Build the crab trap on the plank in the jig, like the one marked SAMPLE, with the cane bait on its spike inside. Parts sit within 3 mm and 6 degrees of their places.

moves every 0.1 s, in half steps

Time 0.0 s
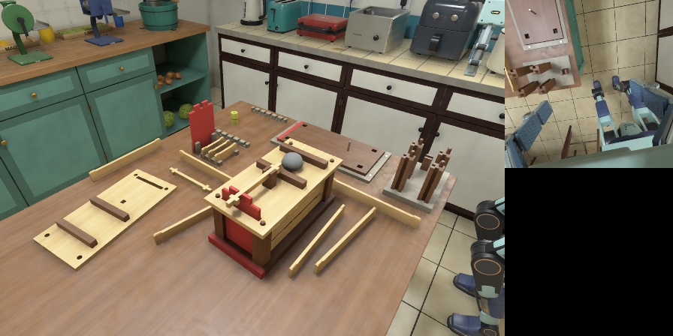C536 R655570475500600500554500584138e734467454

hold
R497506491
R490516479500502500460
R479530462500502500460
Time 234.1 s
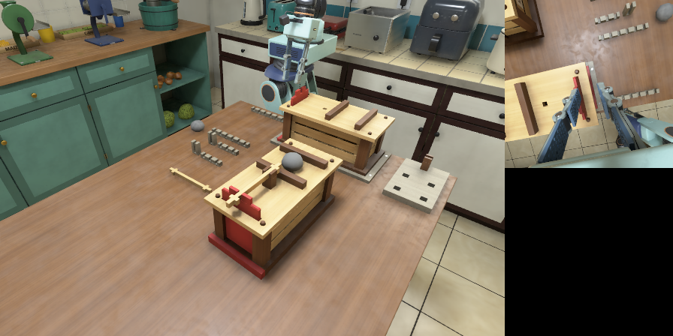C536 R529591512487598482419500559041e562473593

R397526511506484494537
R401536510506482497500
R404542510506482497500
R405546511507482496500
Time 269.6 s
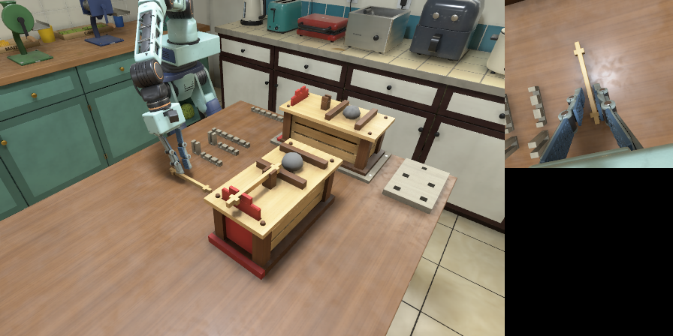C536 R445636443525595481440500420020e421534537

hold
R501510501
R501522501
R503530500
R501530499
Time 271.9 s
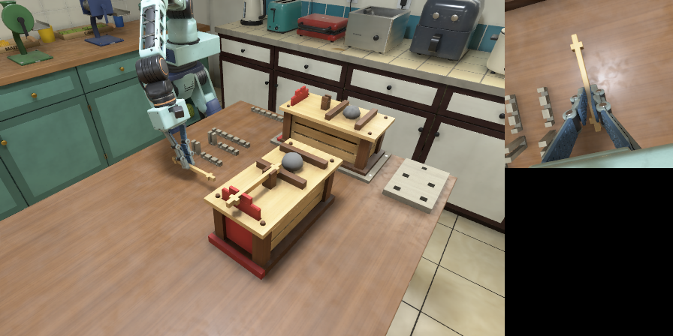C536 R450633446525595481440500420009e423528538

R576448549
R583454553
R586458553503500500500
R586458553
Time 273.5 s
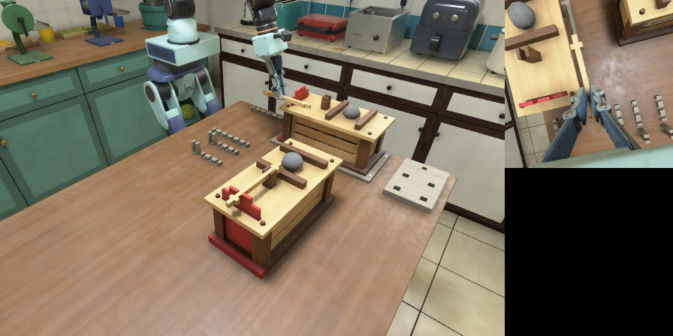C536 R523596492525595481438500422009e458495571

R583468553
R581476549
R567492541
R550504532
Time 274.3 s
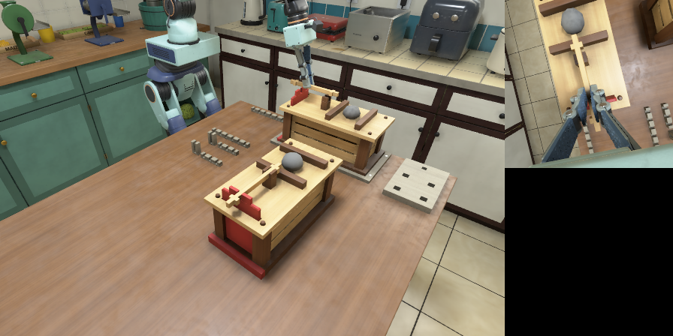C536 R545593505525595481438500422009e469498577

R500500500
hold
hold
R500504500
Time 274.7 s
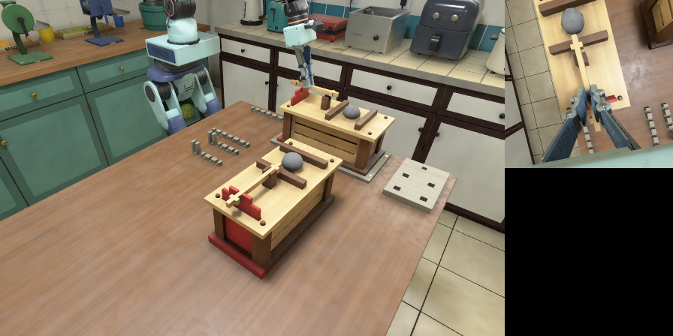C536 R545594505525595481438500422009e469498577

R501508501497500500500
R501514501
R501514501
R500516500
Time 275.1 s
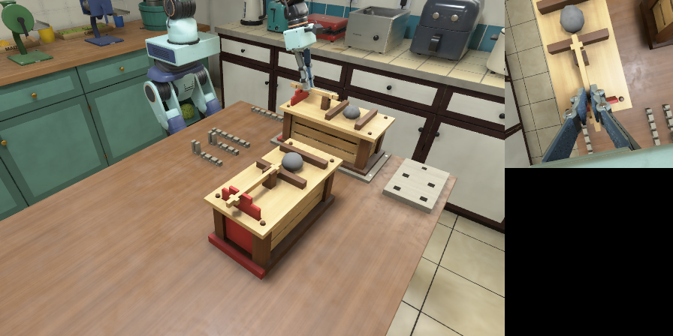C536 R545596506525595480438499422009e470498577

R500516500
R500516500
R500516500
R500510500
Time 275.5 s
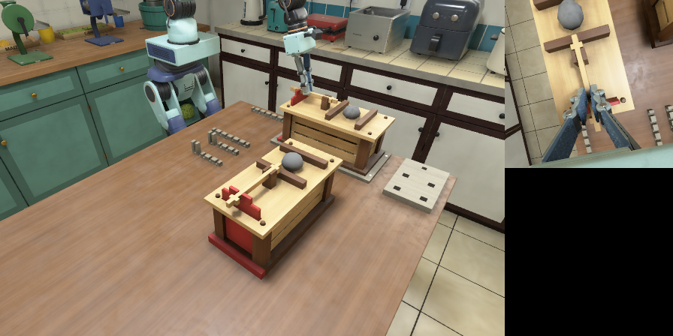C536 R545600506525595480438499422009e470499577

hold
hold
R500504500500500500514
hold
hold
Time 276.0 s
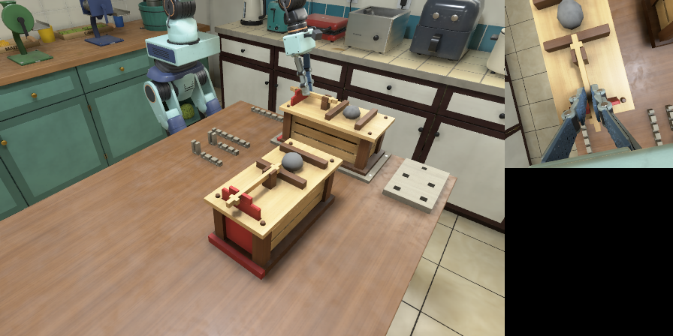C536 R545600506525595480438499422017e470499576

hold
hold
hold
hold
R499482501
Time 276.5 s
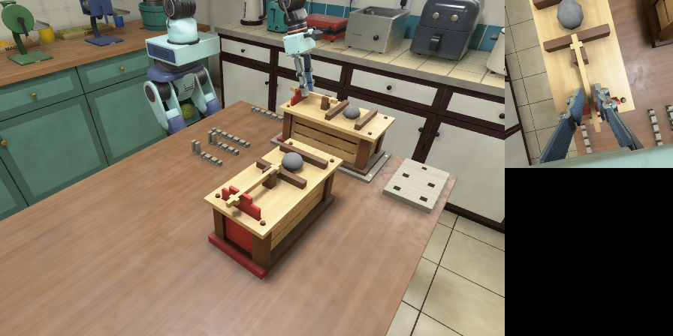C536 R545600506525595480438499422023e470499577

R496464504500500500537
R479452518
R460450536
R443452553
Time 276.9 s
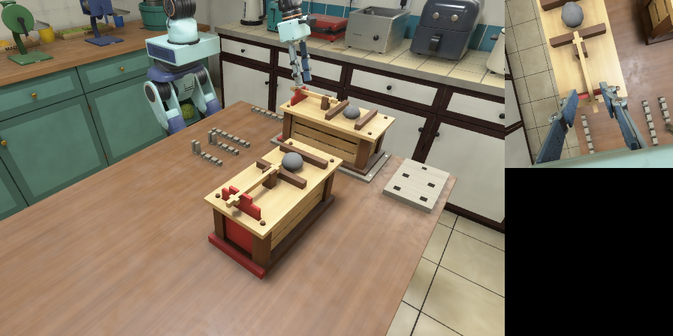C536 R541591510525595480438499422044e465492581

R433460563
R434470561
R443476553
R458484538
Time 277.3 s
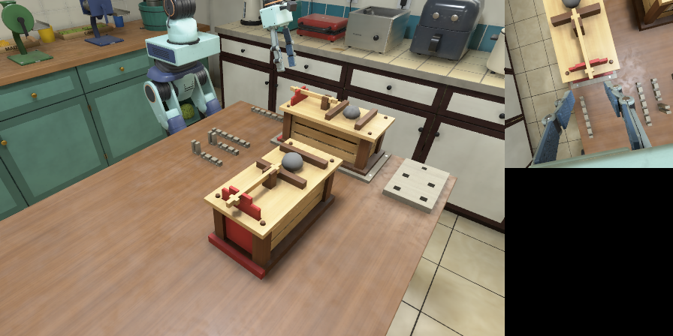C536 R526583524525594479438499422060e453479593

R471492525
R486498511
hold
R500500500
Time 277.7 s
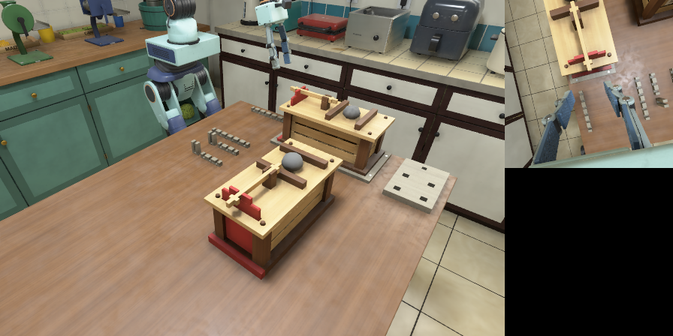C536 R523582526525595480438499422060e450476595

hold
hold
hold
hold
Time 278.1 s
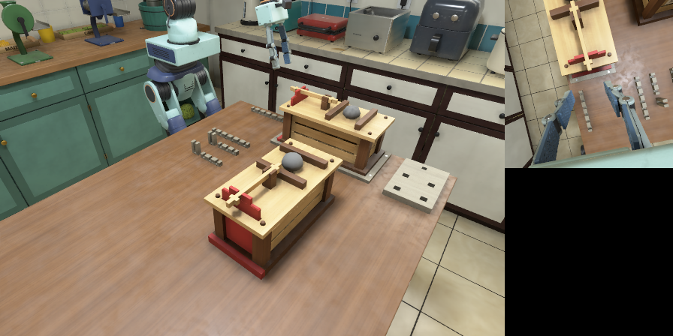C536 R523582526525595480438500422060e450476595

hold
hold
hold
hold
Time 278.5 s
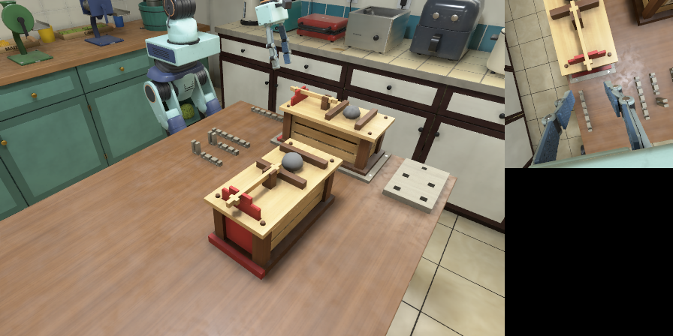C536 R523582526525595480438500422060e450476595

done
